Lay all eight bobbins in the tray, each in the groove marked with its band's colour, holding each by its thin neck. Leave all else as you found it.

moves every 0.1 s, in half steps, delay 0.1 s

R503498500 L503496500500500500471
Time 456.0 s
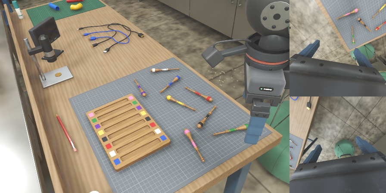C541 R527573516500600500526500597110e591571611 L542590329500600500526500597110e647588285

L501504512500494500500
L497516527500484500460
R502496503 L492536547498470501460
L488556563498460501460
L488572570500454500465
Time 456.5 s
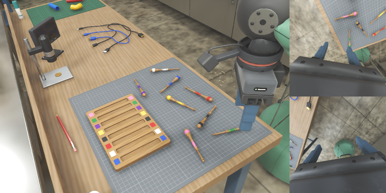C541 R527573516500600500526500597110e591571611 L541595336500600499512501599049e646587285

L489580567501456502500
L492572555501464502500e479500505
L495556538501476502500e485506503
L498538521501486502500
L501530512
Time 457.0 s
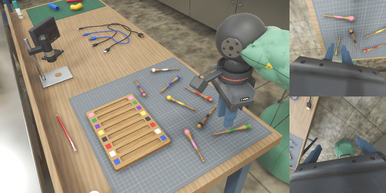C541 R527573516500600500526500597110e590571611 L538613349500600499481501598025e643587285

L502522503
R503498500 L503516500
L503510500
L501506502
hold
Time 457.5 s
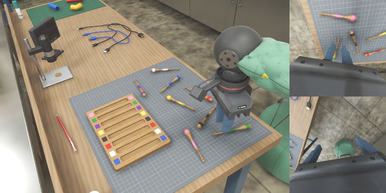C541 R527573516500600500526500597110e590571611 L538619350500600500480500598025e644589285

hold
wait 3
L506494501
L506492501
hold
hold
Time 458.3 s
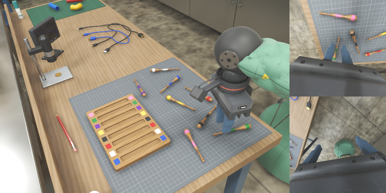C541 R527573516500600500526500597110e590571611 L538618350500600500480500598025e644589285

hold
L501512502
L500528500502500499500
L499534498
L500524500
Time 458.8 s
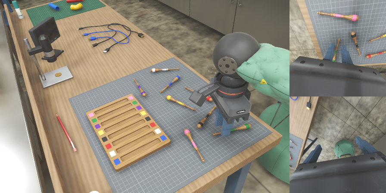C541 R527573516500600500526500597110e590571611 L538622350500600500479500598025e644589285

L501516502
L503506500498500501476e488502504
Le488502504
L503496500500500500500
hold
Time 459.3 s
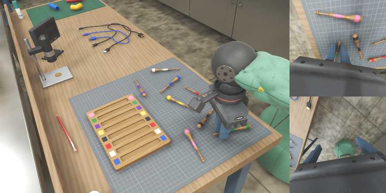C541 R527573516500600500526500597110e590571611 L537626349500600500479500598005e644591285

L502494503
L502482503
L497466502
L473448507500496500500
L441440517498492501500
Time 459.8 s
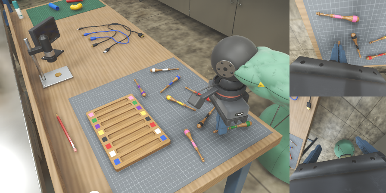C541 R527573516500600500526500597110e590571611 L537622350500600500479500598003e644590286

L405450528498488501500
R502498503 L381468533500486503500
L369482534500486503500
L368492535499486506500
L369498534499484506500
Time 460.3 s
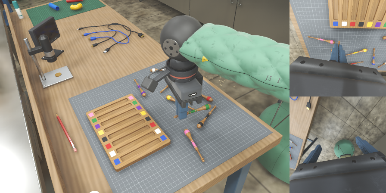C541 R527574516500600500526500597110e591571611 L509614357500600499469501595003e621568291

R504496499 L368500535499484506500
L369502534499484506500
L369506534499484506500
L377508534498486504500e386432605
L390506532498488504500e395430611
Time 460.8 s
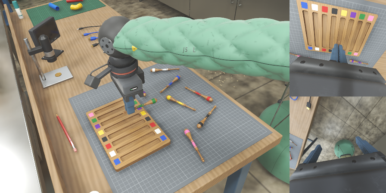C541 R527573516500600500526500597110e590571611 L475615365498600499456500590003e594545310

L416502523498490504500e418450592
L449502511e442486561
R504494499 L476504505500496503500e465502534
hold
L501498502
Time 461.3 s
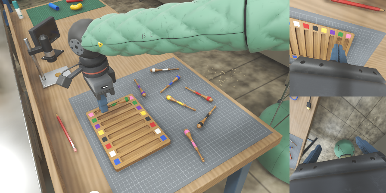C541 R527573516500600500526500597110e590571611 L459617369496600497450500586003e578534326

R502498503
hold
L503496500
hold
hold
hold
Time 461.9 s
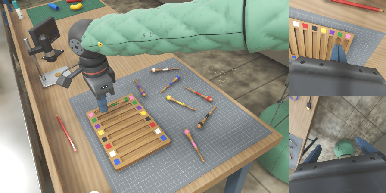C541 R527573516500600500526500597110e590571611 L458617369496600497450500586003e578534327

L504496499
hold
hold
hold
L501506502
L502518503501502502500
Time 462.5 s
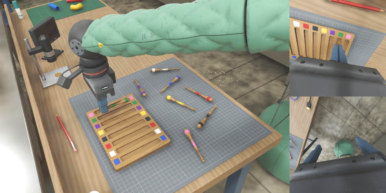C541 R527573516500600500526500597110e590571611 L459617369496600497450500586003e578534326

L504522502
L504516502e481498521
L503508500e480490527
L502500503500500500510e480490527
hold
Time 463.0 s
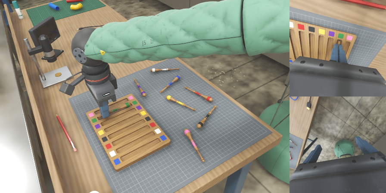C541 R527573516500600500526500597110e590571611 L459623369495600498451500587003e577534328

hold
hold
L503492500
L503480500
L507466503
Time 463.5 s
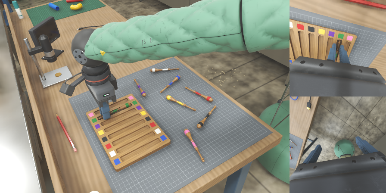C541 R527573516500600500526500597110e590571611 L459623369496600498450500587013e577533328

L529456516500494500500
L556456534500488497503
L584464553500484497500
L605478565500480497506
L618492573502476496500
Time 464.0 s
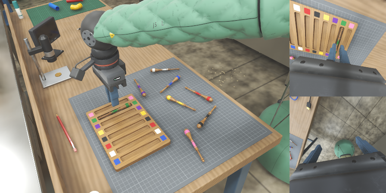C541 R527573516500600500526500597110e590571611 L468614375497600498445500583014e583528325

L617500574504476495503
L610508569504478495500e519504482
L601512563503480498500
L578514548503484498500
L549514531500490497500
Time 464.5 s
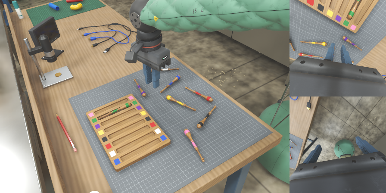C541 R527573516500600500526500597110e590571611 L496615393499600500429500571022e593527317

L527510518500494497500
L511506509502498499503
L505502504
L503498500500500500500
hold
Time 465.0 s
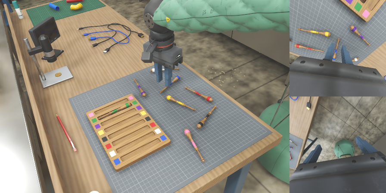C541 R527573516500600500526500597110e590571611 L503618398500600500426500567025e594527316

hold
hold
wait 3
L502496503
hold
hold
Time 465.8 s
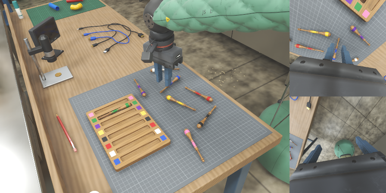C541 R527573516500600500526500597110e590571611 L503618398500600500426500567025e594527316

hold
L503512500
L501528502
L501534502
L503526500
L503514500
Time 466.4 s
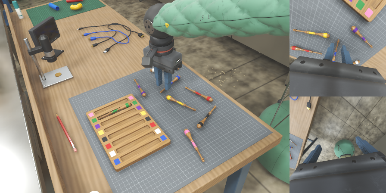C541 R527573516500600500526500597110e590571611 L502623398500600500426500567025e592528317

L503504500500500500476
hold
L503498500
hold
L503494500
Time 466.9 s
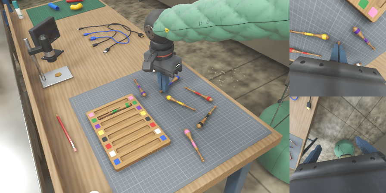C541 R527573516500600500526500597110e590571611 L503626398500600500426500567003e592528317

L503482500
L500466497
L491448474498504501500
L481440442498510501500
L468450407498514501500e524526471
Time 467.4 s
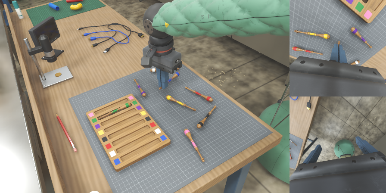C541 R527573516500600500526500597110e590571611 L501619394500600500427500569003e596528314

L458470382498516501500
L453486372497518502500
L451494373495518503500
L452500370495518503500
L454502373498518504500
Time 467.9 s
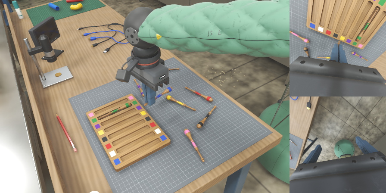C541 R527573516500600500526500597110e590571611 L491614367499600499437500578003e602535307

L455504378498518504500
L461508390497516502500e485518503
L472506419497512502500
L483506448497508502500
L491502477
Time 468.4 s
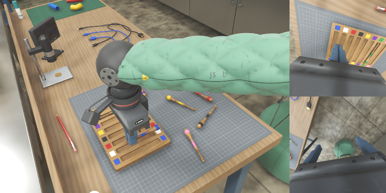C541 R527573516500600500526500597110e591571611 L480616338497600499449500586003e603542304

L499500491
hold
hold
hold
hold
hold
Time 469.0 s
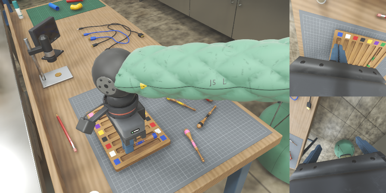C541 R527573516500600500526500597110e591571611 L479617334496600497450500587003e603542304

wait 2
L502508503
L502520503
L504522502
L503516500501500502500
L503510500
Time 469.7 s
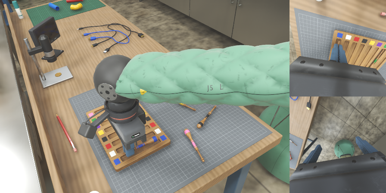C541 R527573516500600500526500597110e591571611 L479621335496600497450500587003e602542305

L503504500500500500510
hold
hold
hold
L504494502
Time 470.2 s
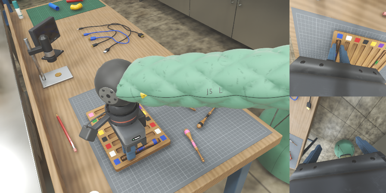C541 R527573516500600500526500597110e591571611 L478623335496600498450500587013e602543305

L504482502
L508466501500496500500
L527456500500478500500
L553454499500454500503
L584464497502428499500
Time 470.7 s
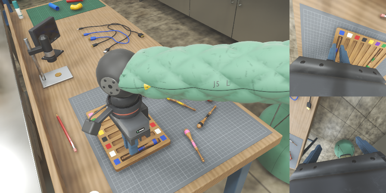C541 R527573516500600500526500597110e591571611 L482617335496600497442500581013e605543303

L603478496503410498503e564562455
L606492498503406498500e565592454
L602502499503408498503e560616460
R501498502 L594508502503414498500
L592512501503420498500e551632481
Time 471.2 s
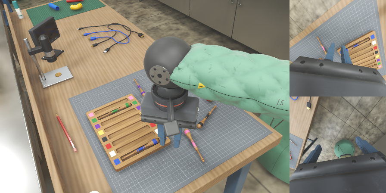C541 R527573516500600500526500597110e591571611 L506614334499600498402499518021e623565291

L582512501503430498503e545612490
L560514499503448498500e528568498
L537512501502466499500
L520510501
L510504500499494498500
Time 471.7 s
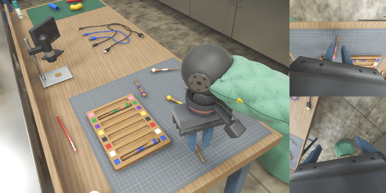C541 R527573516500600500526500597110e591571611 L521618334499600500405499470024e634594288

hold
hold
hold
L503512500
L503528500
L503532500
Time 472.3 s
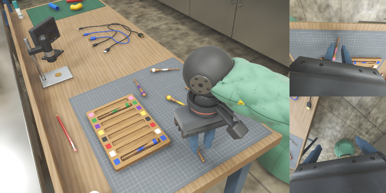C541 R527573516500600500526500597110e590571611 L521619334500600500405500469024e635595288

L503526500
L504516502
L504506502500500500476
hold
hold
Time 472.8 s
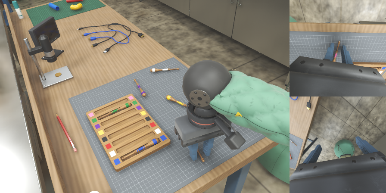C541 R527573516500600500526500597110e590571611 L521626334500600500405500469024e636598288

hold
hold
hold
L503494500
L503480500
L498464504500502500500
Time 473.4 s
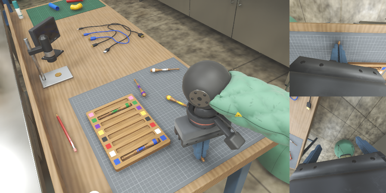C541 R527573516500600500526500597110e590571611 L521626334500600500405500469003e636598288

L478448518500514500500
L454440532498528501500
L438450544498540501500
L430470547498544501500
L429484548498544501500e423328540
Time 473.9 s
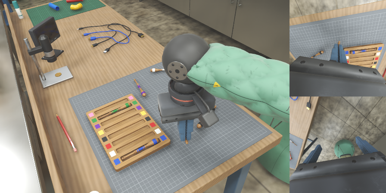C541 R527573516500600500526500597110e591571611 L511615341501600499401501490003e627577289

L419488552500550503500e411340558
L411494558500556503500e397366573
L400496566498562501500e386386588
L394500572498564501500
R503498500 L390504576500568503500
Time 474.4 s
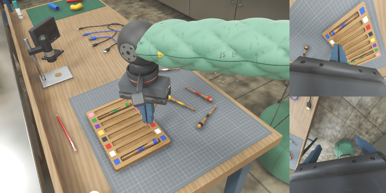C541 R527573516500600500526500597110e590571611 L488613355500600497407501537003e606541303

L388504574500568503500
L397506569498564504500
L404506566499560506500
L424508552501548504500
L448506537500534503500
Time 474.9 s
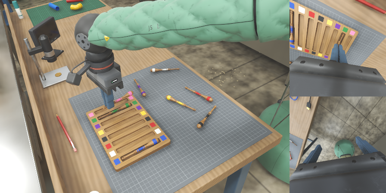C541 R527573516500600500526500597110e590571611 L461615372497600497441500580003e581530326

L474504519500518503500
L491500509
L501498502500502500500
L503498500
hold
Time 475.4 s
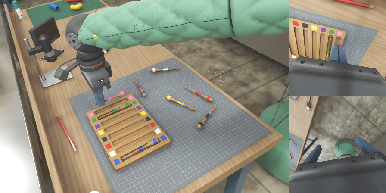C541 R528573516500600500526500597110e590571611 L455617376495600497450500587003e574531333

R502498503
L503496500
hold
hold
L504496499
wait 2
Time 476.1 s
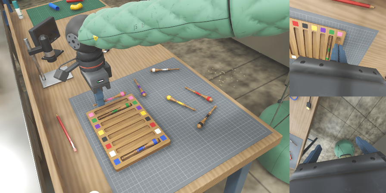C541 R527573516500600500526500597110e590571611 L455617376496600497450500587003e574531333

L503494500
hold
L503498500
L503510500
L504520502
L504522502
L502516503
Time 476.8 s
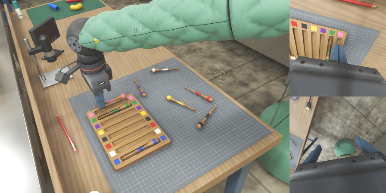C541 R528573516500600500526500597110e591571611 L455620375496600497450500587003e574532333

R503496500 L501508502
L503500500500500500510
hold
L503496500
hold
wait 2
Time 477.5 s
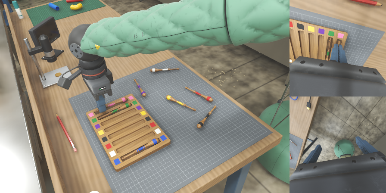C541 R527573516500600500526500597110e590571611 L455623375496600497450500587003e573533333

hold
hold
L504490502
L504478502
L511464502501504502500e496504501
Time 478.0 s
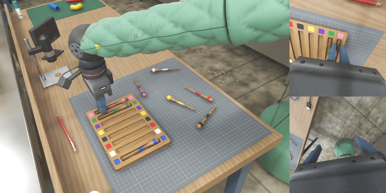C541 R527573516500600500526500597110e590571611 L455623375496600497450500587013e573533333

L537456501500518500500e515506480
L570458499502536499503e537504459
L604470498500552497500e558512439
R503496500 L626478498500564497500
L638490498499570496500
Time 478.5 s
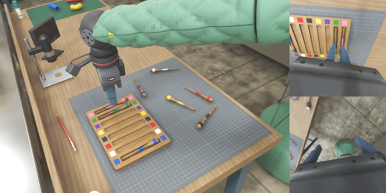C541 R528573516500600500526500597110e590571611 L468614375496600499471500596016e583532322

L636498499499572496504
L635506500499570496500
L635508500499570496500e571568437
L626512498499566496500e564578445
R502498503 L614514498499558496505
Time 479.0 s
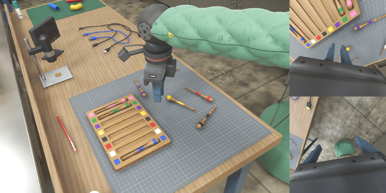C541 R527573516500600500526500597110e590571611 L505615375497600500538501592020e610551298

L580512499499542496500
L550510501498526497500
L526508501498512497500
L511504502
L506500501
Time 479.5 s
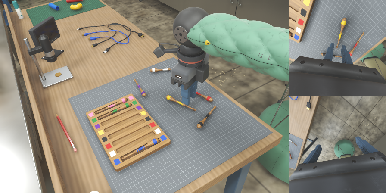C541 R527573516500600500526500597110e591571612 L520618375499600500562500579025e617560294

hold
hold
R503496500 L503496500
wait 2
L501496502
hold
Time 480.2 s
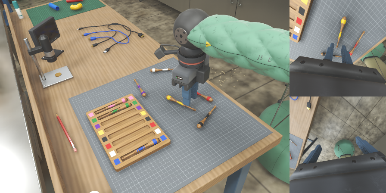C541 R527573516500600500526500597110e590571611 L520618375500600500562500579025e617560294

hold
hold
L503514500
L503528500
L503532500
L503524500
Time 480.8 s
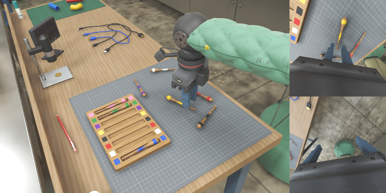C541 R527573516500600500526500597110e590571611 L520622375500600500562500579025e617560294

L502516503
L502506503501502502476
L503500500
L503498500500500500500
L503496500
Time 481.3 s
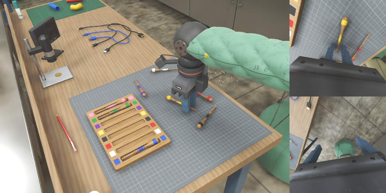C541 R527573516500600500526500597110e590571611 L520626375500600500562500578023e617561294

hold
hold
L503492500
L503480500
L498464501500496500500
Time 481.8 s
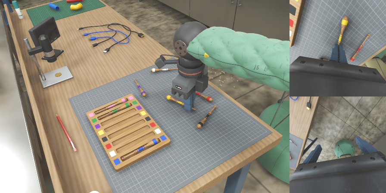C541 R527573516500600500526500597110e590571611 L520626375500600500562500578003e617561294

L478448496500480500500
L453442489499460498500
L424450483498438497500e443434538
L405466480498420497500e430430550
L395486476498412497500e424428559
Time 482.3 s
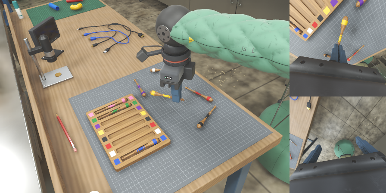C541 R527573516500600500526500597110e590571611 L508614372502600500533499594003e612552297

L395496476499412498500e425432563
L402502476499416498500e425450563
L412506479500424500500
L432510484500442500500
L456510490500462500500
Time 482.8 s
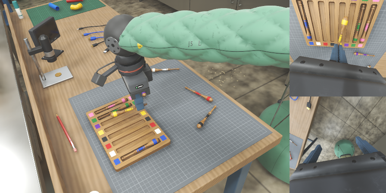C541 R527573516500600500526500597110e590571611 L483615367505600502461500592003e595538311

L481506494500482500500
L496502498
L503500500501498502500
hold
hold
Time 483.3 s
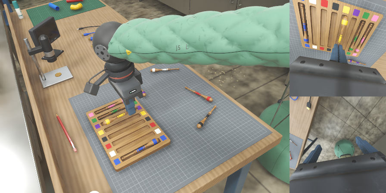C541 R527573516500600500526500597110e590571611 L479617366504600503450499587003e591537314

hold
L503508500
L503518500
L503522500
L503518500
L504510502498500501500
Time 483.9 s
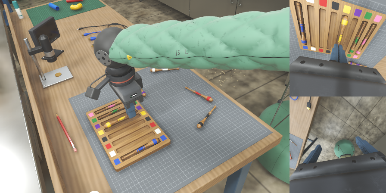C541 R527573516500600500526500597110e590571611 L478621365504600503450499587003e591538314

L504504502498500501510
hold
hold
hold
L501492502
